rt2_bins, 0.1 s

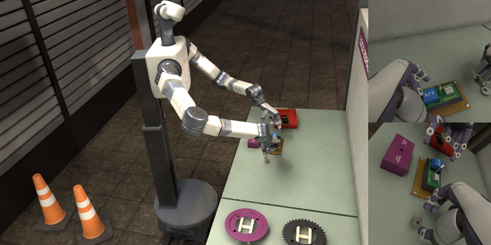R 544 -319 52, -1 0 -100, 43 90 0, 32, tips 15 23 124, 24 70 125, 6 71 125, -10 40 66, -21 39 59. L 569 -153 97, -10 -56 -82, -98 17 0, 48, tips 15 -3 125, 15 -90 125, 6 -43 74, -10 -40 66, -21 -40 59. Base. Camera 462 -1702 1101, -19 84 -51, 98 15 -13

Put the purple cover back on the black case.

0 128 128 128 128 128 128 169 128 128 128 128 128 128 128 128 128 128 128 128 128 128 128 113 130 124 132 127 127 126 128 128 128 128 128 128 128 128 128 128 128 128 128 128 128 128 128 128
